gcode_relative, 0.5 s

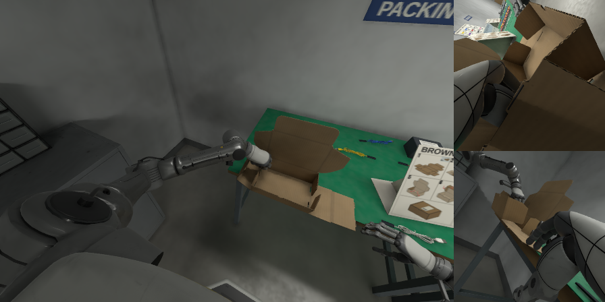R 553 -363 789, 24 63 -74, 27 69 67, 75, tips 11 5 134, 25 96 135, 7 96 135, -11 97 131. L 661 115 856, 45 -8 -89, -1 100 -10, 0, tips 17 -41 133, 22 -54 134, 9 -54 135, -11 -54 131. Base. Head 27 45. Camera 126 35 1472, 63 32 -70, 45 -89 0

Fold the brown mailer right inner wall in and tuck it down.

T1 G91 G1 X0.9 Y2.4 Z-31.5
T2 M100 (index) 0.1 -2.6 1.4
T2 M100 (middle) 0.1 1.3 -0.4
